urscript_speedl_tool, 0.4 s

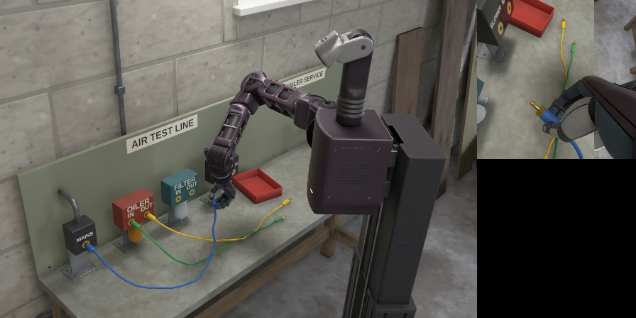R -47 929 1397, -51 86 4, 81 46 37, 11, tips 13 26 105, 18 50 106, 4 49 106, -11 44 103, -23 44 92. Base. Camera 1096, 2 48 88, 100 -3 0

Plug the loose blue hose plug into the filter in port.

speedl(in_tool([0.030, -0.067, 0.095, 0.59, -0.45, -0.71]), a=5)
rq_move(255)
set_thumb([0.001, 0.005, -0.001])
set_index([0.000, -0.003, 0.000])
set_middle([0.000, -0.004, -0.001])
set_ring([0.000, 0.000, 0.000])
set_little([0.000, -0.002, 0.000])
set_base([0.000, 0.000, 0.000])
